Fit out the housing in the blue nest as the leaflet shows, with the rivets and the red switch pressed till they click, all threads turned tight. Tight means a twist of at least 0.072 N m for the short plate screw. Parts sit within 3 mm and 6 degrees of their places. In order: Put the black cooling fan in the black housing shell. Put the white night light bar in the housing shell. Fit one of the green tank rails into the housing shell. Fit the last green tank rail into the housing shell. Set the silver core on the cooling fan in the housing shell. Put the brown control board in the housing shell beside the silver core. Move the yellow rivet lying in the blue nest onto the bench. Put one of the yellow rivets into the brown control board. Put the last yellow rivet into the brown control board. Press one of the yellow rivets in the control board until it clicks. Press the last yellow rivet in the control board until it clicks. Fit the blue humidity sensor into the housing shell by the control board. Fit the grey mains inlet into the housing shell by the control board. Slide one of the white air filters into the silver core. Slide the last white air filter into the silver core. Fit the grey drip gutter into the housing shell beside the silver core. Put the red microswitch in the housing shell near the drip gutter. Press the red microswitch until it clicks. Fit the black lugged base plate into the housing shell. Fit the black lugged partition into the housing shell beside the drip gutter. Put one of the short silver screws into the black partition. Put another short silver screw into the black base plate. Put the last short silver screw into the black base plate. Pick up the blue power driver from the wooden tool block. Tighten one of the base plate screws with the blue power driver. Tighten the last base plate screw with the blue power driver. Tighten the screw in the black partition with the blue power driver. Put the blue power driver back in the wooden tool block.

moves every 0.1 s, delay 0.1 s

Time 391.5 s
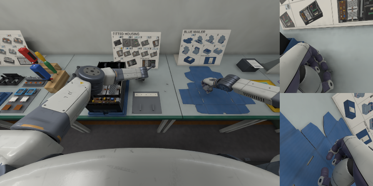C554 R622645360525597503487500599009t517530607i518564608m506544574r490540566l479539560e635559265 L504655396524596513555497416000t518465606i519445608m507456567r490458560l479460554e448575318 E500554

L500491500
Le500495502
hold
hold
hold
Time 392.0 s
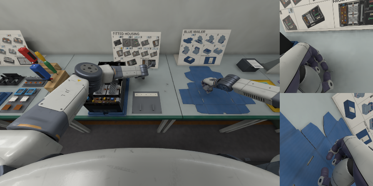C554 R622645360525597503487500599009t517530607i518564608m506544574r490540566l479539560e635559265 L504651396524596513555497416000t518465606i519445608m507457568r490458561l478460555e447572319 E500554

R487497500501498498500 L500488500
R472495499501495497500 L500473500
R455491499501492495500 L499456501
R447490499502490493500 L499447500e486467505
R440488499502489493500 L500442500e488462504
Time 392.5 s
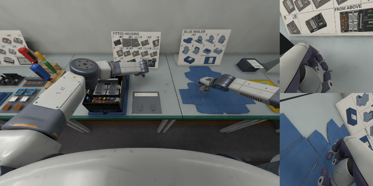C554 R613643360528596505481500598009t517530607i518564608m506544574r490540566l479539560e634559265 L504642396524596513555497417000t518465606i519445608m507457568r490458561l478460555e444567320 E500554

R439489498502488493500 L500440500
R440488499503488493500 L500440500i501503499
R439489499503489493500e486503527 L498441500500502501500t500498500
R439489499503489493500e483503530 L493451499500508504500
R439488499503489493500e479503533 L487464497499513507500
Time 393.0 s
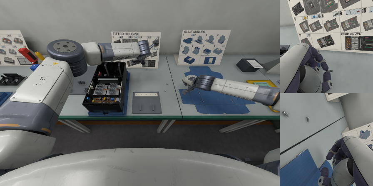C554 R587638360537592515464499593009t517530607i518564608m506544574r490540566l479539560e629561275 L504616396524596513555498416000t518465606i519446608m507457568r490458561l478460555e438550322 E500554

R439489498503489493500e478502533 L483478497499517509500
R439488499504489493500e474502535 L483487497499518509500
R440489499504489493500e472503534 L483495496499518510500
R440489499504488494500e469503533 L484497496500518509500
R440489498504488494500e465502533 L484498496500519509500
